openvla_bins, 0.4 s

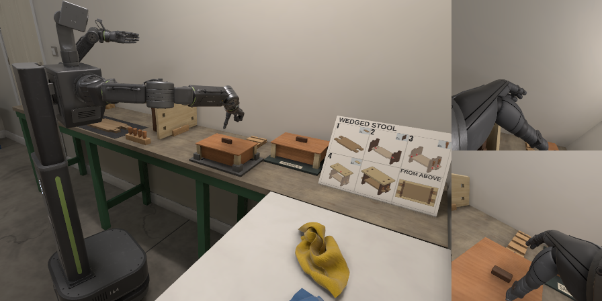R 23 -127 1371, -19 76 62, 58 -41 70, 81, tips 12 -8 104, 20 87 105, 5 88 105, -8 34 55, -18 33 50. L -516 -624 1616, 88 26 -39, -46 34 -82, 81, tips 13 10 103, 18 -89 104, 3 -89 105, -11 -90 102, -24 -88 86. Base. Camera 617, 0 -92 -39

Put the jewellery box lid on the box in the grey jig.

141 133 115 128 128 128 255 128 128 128 128 130 127 128 128 128 128 128 128 128 128 128 128 128 128 128 128 128 255 128 128 128 128 128 128 128 128 128 128 128 128 128 128 128 128 128 128
